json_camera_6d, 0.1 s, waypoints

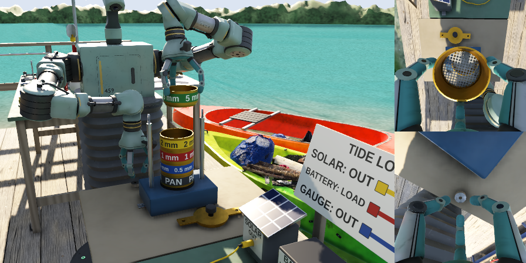R -216 135 1256, 0 95 31, -90 13 -41, 44, tips 0 -30 147, 26 15 146, -26 15 146. L -49 -122 1092, 10 99 5, -61 10 -78, 99, tips 0 61 147, 49 -28 147, -48 -28 147. Base. Camera 579, 0 -95 -31
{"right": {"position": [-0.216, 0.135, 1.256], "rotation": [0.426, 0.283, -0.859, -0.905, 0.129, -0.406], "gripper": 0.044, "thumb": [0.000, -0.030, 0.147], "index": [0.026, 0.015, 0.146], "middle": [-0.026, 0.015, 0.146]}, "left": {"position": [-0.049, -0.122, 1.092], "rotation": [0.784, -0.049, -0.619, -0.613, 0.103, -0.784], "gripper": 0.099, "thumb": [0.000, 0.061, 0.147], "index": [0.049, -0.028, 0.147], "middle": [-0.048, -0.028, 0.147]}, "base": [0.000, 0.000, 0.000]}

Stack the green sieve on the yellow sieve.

{"right": {"position": [-0.216, 0.134, 1.256], "rotation": [0.423, 0.280, -0.862, -0.906, 0.130, -0.403], "gripper": 0.043, "thumb": [0.000, -0.030, 0.146], "index": [0.026, 0.015, 0.147], "middle": [-0.026, 0.015, 0.147]}, "left": {"position": [-0.064, -0.070, 1.099], "rotation": [0.819, -0.071, -0.569, -0.561, 0.106, -0.821], "gripper": 0.085, "thumb": [0.000, 0.047, 0.147], "index": [0.028, -0.015, 0.145], "middle": [-0.027, -0.017, 0.145]}, "base": [0.000, 0.000, 0.000]}
